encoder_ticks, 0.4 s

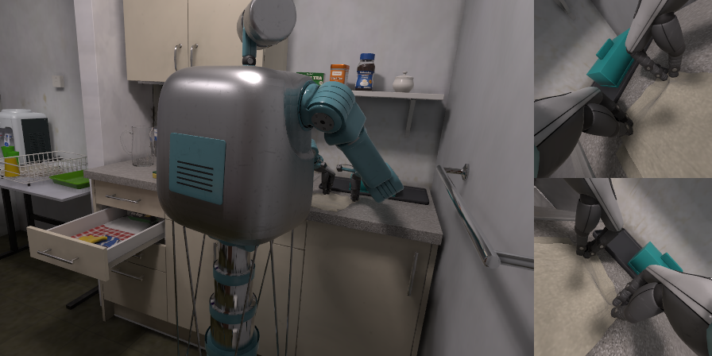R joints 43 22 -40 79 30 -61 16, 591 -158 311, 3 2 -100, 95 30 4, 2, tips 15 35 126, 22 50 125, 4 53 127. L joints 60 1 -67 57 27 -56 39, 596 -30 311, 3 -1 -100, -95 32 -3, 0, tips 15 -43 126, 22 -53 126, 4 -49 126. Torso joints 400. Base. Camera -702 -543 706, 82 52 -25, 54 -84 5
2542,2300,1591,2948,2392,1350,2228,2,15,35,126,22,50,125,4,53,127,2735,2056,1286,2699,2360,1408,2492,0,15,-43,126,22,-53,126,4,-49,126,400,0,0,2048

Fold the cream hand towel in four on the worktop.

2540,2298,1590,2941,2392,1354,2226,0,17,60,116,20,34,118,5,43,121,2732,2057,1285,2697,2358,1413,2493,0,17,-67,116,20,-38,120,5,-41,122,400,0,0,2048
